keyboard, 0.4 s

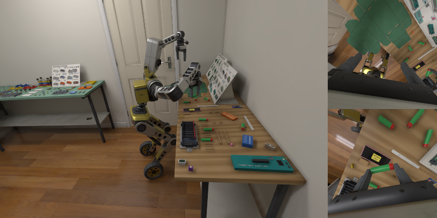R 195 477 1123, 0 100 2, 78 -1 63, 64. L 138 284 1531, 0 100 0, 45 0 -89, 110. Base. Camera 612, -4 46 89, 100 9 0

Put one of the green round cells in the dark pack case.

R> a4 s26 e5 x10
